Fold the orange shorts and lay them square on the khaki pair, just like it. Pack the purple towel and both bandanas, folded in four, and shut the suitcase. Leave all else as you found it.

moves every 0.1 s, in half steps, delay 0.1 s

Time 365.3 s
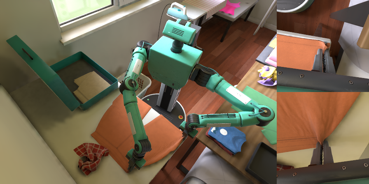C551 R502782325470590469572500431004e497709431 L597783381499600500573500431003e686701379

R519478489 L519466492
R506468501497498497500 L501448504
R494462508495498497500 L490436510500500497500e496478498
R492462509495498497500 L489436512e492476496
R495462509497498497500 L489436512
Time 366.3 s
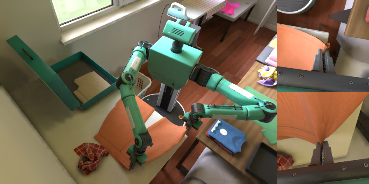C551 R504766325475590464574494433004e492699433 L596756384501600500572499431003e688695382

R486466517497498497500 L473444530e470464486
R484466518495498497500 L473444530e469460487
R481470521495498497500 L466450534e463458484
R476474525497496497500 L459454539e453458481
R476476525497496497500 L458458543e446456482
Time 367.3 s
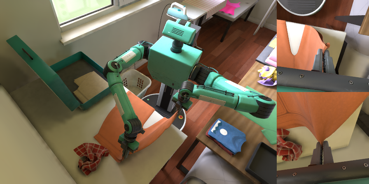C551 R493752336481589458576486437004e472686444 L576732402501600500573499431003e665673374

R470486530496498495500e465486529 L448478553e427454496
R471486531497496497500 L448478553e423458499
R471484531497496497500 L448476553e423462501
R471486531497498497500 L448478553e423464504
R470492530496498495500 L447486555e420468507
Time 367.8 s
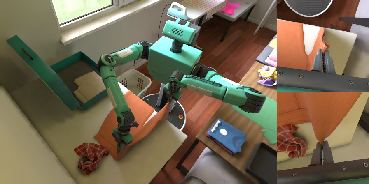C551 R485749343485588455577482439004e462682452 L562726415501600500572499431003e645661374

R470496530 L444494554e417472509
R469498531497498497500 L445498556e416474512
R469496531497498497500 L445498556
R470496533496498495500 L445498556
R473496530495498497500 L448500553
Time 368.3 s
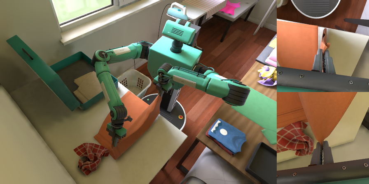C551 R477748350488588453578478441004e453681461 L548724429501600500573499431003e623652377

R483498520 L468500534
hold
L503498500
hold
hold
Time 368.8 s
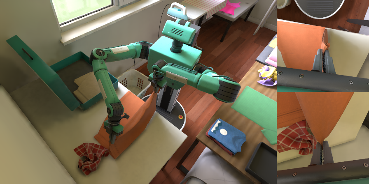C551 R474748353490587451578477442004e448681466 L542725435501600500573499431003e613650380

hold
hold
hold
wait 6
Le492528481
Le485556466
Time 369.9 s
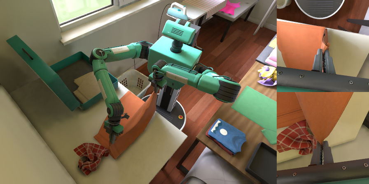C551 R474748353490587451578477442004e448681466 L542725435501600500573499431003e613650380

Le480572460
Le477576462
Le476576465
L500498503e474578469
L500498503498500501500e473578473
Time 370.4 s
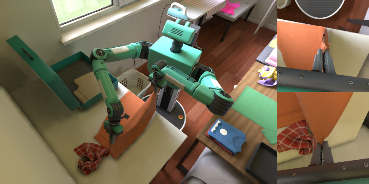C551 R474748353490587451578477442004e448681466 L542725435501600500573499431003e608667371

Le471580477
R494500508497498497500 L490506513e460558492
R484506518495496494500 L472516529499500498500e442530509
R476508525494496492500 L456522544497500497500
R473510527494494492500 L451526548496500498500
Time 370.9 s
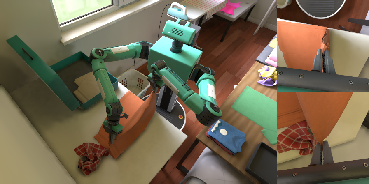C551 R473748354491586451578475442004e446682469 L540726436501600500573499431003e597682368

R475510526492494494500 L455526545496500498500
R476512525492494494500 L455524543497500497500
R478514524494496492500 L458530543497500497500
R478518524494496492500 L459536542
R478522524494496492500 L461540538496500498500
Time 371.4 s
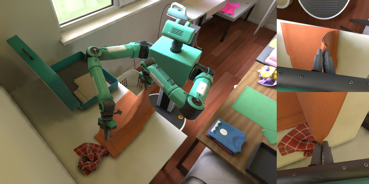C551 R466752361500583445579466448004e438687478 L526734449504600496572494431003e578682376

R479524522493496495500 L463540536
R479522522493496495500 L464542538497500497500
R479522522495496494500 L463542536497500497500
R481524521494496492500 L464544535497500497500
R486524517493494495500 L469548531496500498500
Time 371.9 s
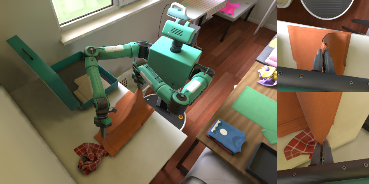C551 R459759367506580441578459453004e432694487 L516745458507600493572490432003e563686385

R489526515493494495500 L472552529495498497500
R489524515495494494500e492520515 L473552527496498495500
R489526515495496494500e491522518 L473552527496498495500
R487524513495496497500 L472552526e464546532
R490526513496496495500 L474550525496500498500e469548528
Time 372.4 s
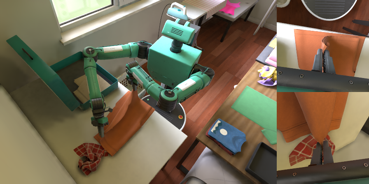C551 R455766371513577437578453459004e429700494 L507759465512599489573484433003e552693395

R492526509497496497500 L480546519499498498500e475536526
R494524508497496497500 L486542517e483526520
R495524509 L487542516
R495524509499496498500 L486542517
R494526508497496497500 L484542516500498500500
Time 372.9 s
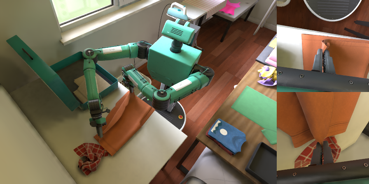C551 R452773374518575436578449463004e427706497 L501772470513598488573483434003e546702402

R495518507 L489532512
L497514505
hold
R504498499
hold
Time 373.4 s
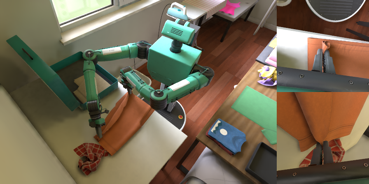C551 R451777375520574435578448464004e426709498 L498779472513598488574482435003e543706405

hold
hold
R506496501 L506498501
R507498499
hold
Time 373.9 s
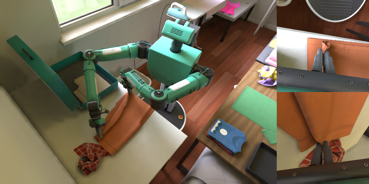C551 R451777375520574435578448464004e427709498 L499779472513598488574482435003e543706405

R503498500
hold
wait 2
R503498500498500501510 L503500500500500500506
R503498500498500501506
hold
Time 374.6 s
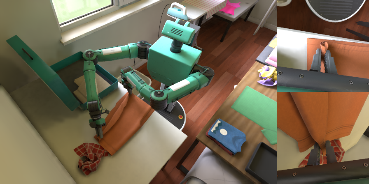C551 R452778375519574435578448465014e427709498 L499779472513598488574482435009e543706404

R503496500
hold
hold
R503498500500500500510 L503498500501500502511
hold
hold
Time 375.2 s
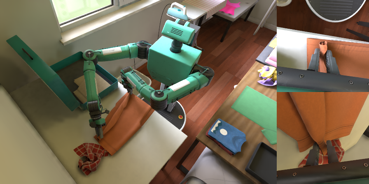C551 R451778375519573435578448465020e427709498 L499779472513599489574483435020e544706404

hold
R504498502500500500511 L501498502498500501510
hold
hold
hold
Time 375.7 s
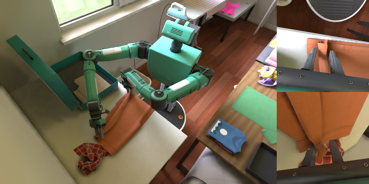C551 R452778375520573435578448465031e427709498 L499779472512599488574483435030e544706404

R497496505503502503500 L497496503501500502500
R489494515509506511500 L490494510504500505500
R481490524513510515503 L484492518506500508503
R478488526514510517500 L481490521508500509500
R478490526514510517500 L481490521508500509505
R478490526514510517500 L481492521509500508500
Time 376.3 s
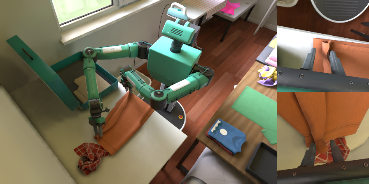C551 R448776379509579440580458457034e427703499 L495777475508599492574489434033e543707405

R482492522511508514500 L486492517508500506500
R492492512506506508500e503482495
R498496504503502503500 L500498503
R503498500
hold
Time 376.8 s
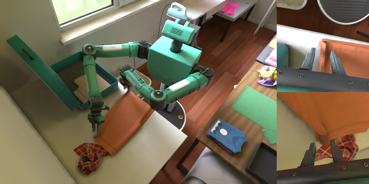C551 R444775383498584446580469449034e427698499 L492776479504600497575495434035e543708405

hold
hold
hold
R502472506505504503506 L501476502500500503504
R502446512512506508510 L500452500501500504508
R502428512516508510500 L501440502504500505500
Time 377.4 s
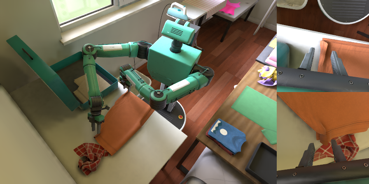C551 R443772383496586448580472447044e427697498 L492773479503600497575496434043e543707405

R503432513516508510500 L505442496504500505500
R506444523515506506500 L516448469503500503500e526474465
R511454538514504504504 L527452441501500502504e542470447
R513460544513504503500 L534454425
R514460543513504503500 L537454423
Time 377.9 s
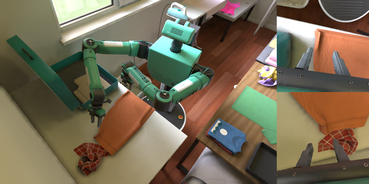C551 R445757390488591461578484440048e429686499 L495760471500600499575500434047e548700398

R514460543511502501500 L538456424
R514460543511502501503e504470517 L537456425500500500504
R516460544511504501500 L534456425
R516458544514504501500 L537456423
R514460543514504501500 L538456424499500498500
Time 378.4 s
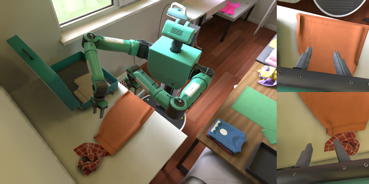C551 R448747401486594470577491436051e430679505 L504748451499600500575501434051e564695383

R514460543513502503504 L536456424499500498503
R514460543513502503500 L534456425
R517462546513504500504 L536460424500500500504
R536478559515502496500 L530480418
R554496572517500489503e498494525 L524502410499500498504e567506468
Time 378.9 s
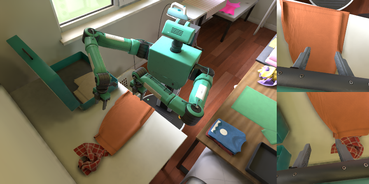C551 R451738411485597481575499434059e430673509 L512738433500600500575500433058e582691372

R565508579517500486500e496498524 L520514405
R566508580518500485504e495502525 L520514405498500501503
R566508580518500485500e495504522 L521516407
R563508573517500486500e495506519 L521514412
R541504549511500491500e497504513 L514508444499498498500
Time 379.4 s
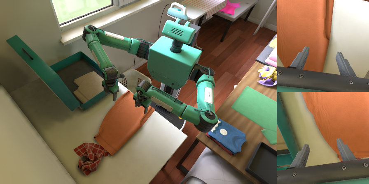C551 R468739433497600497575500434066e429672517 L519741406499600500575500433065e600694364

L506502479
L500498500
hold
hold
hold
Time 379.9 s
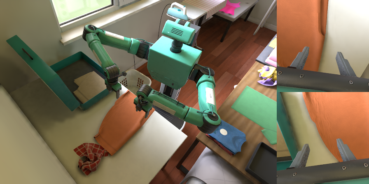C551 R471739437500600500575500434066e429673519 L519742401500600499575500434065e604695363

R504498499 L503498500
R506498498 L504498499 B500500499
R506498495 L506498498 B500500497
R506498495500498500500 L509498498500498500500 B500500495
R506498492 L512498495 B500500494
R510498490500496500500 L513498494500496500500 B500500493
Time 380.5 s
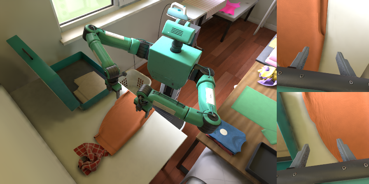C551 R471739437500600500575500434066e429672519 L519742401500600499575500434065e603695363

R513498487500496500500 L515500493 B500500491
R513498484500496500500 L518500493500496500500 B500500489
R514498483500496500500 L521498491500496500500 B500500488
R516498482500494500500 L522498489500494500500 B500500487
R518498478500494500500 L524498488500494500500 B500500486
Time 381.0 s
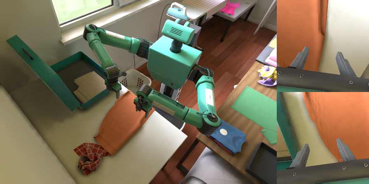C551 R471739437500600500575500434066e431672519 L520742401500600499575499434065e603696361

R518498475500494500500 L525498487500494500500 B500500484
R518498475500494500500 L527498485500494500500 B500500483
R521498475500492500500e508492465 L530500486500492500500 B500500482
R522498474498492501500e509490464 L531498484500492500500 B500500481
R521498469498492501500e509494461 L533498483500492500500 B500500480
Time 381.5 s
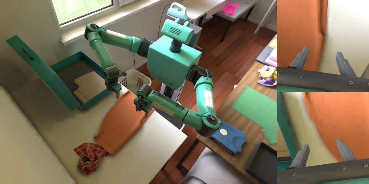C551 R471739437500600501575500434066e433671520 L520742401500600499575500434065e601696358

R523500468500492500500e508498460 L533498483500492500500 B500500479
R524500467500492500500e508498457 L534498482500492500500 B500500478
R524498467500492500500e510498458 L534498482500492500500 B500500477
R524498467500490500500e510500458 L537500482500490500500 B500500477
R526498465500490500500e510500455 L539500481500490500500 B500500476
